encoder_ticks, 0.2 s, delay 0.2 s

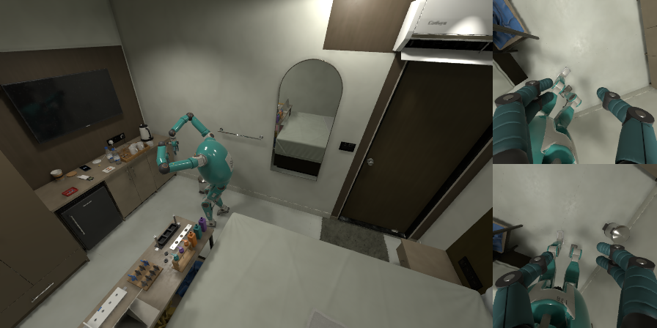R joints 152 52 -112 109 130 -69 147, 409 -53 266, 0 0 -100, 21 -98 0, 65, tips 0 -42 146, 12 41 147, -12 41 147. L joints 102 77 -52 120 -70 104 25, 399 211 270, 0 0 -100, 70 -71 0, 66, tips 0 42 146, 12 -40 147, -12 -40 147. Torso joints 431. Base. Camera -510 1745 1414, 6 -82 -57, -100 -8 2
3778,2635,771,3284,3529,1265,3725,65,0,-42,146,12,41,147,-12,41,147,3208,2920,1455,3410,1251,3229,2334,66,0,42,146,12,-40,147,-12,-40,147,431,0,0,2048

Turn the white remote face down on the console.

3779,2635,771,3284,3529,1265,3725,65,0,-42,146,12,41,147,-12,41,147,3208,2920,1455,3411,1252,3229,2335,66,0,42,146,12,-41,147,-12,-41,147,432,127,14,2094
